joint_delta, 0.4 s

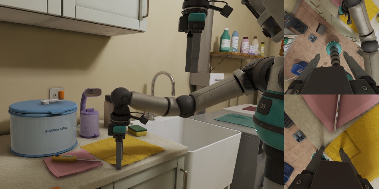R joints 58 10 -45 63 42 -104 29, 507 -84 13, 0 -2 -100, 7 -100 2, 53. L joints 129 26 -88 101 -52 101 -100, 301 27 349, 0 0 -100, 0 -100 0, 80. Torso joints 295. Camera 402 639 352, 5 -99 -13, -100 -6 4

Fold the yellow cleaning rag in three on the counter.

R493516503506501504489480 L500499500498500501499500
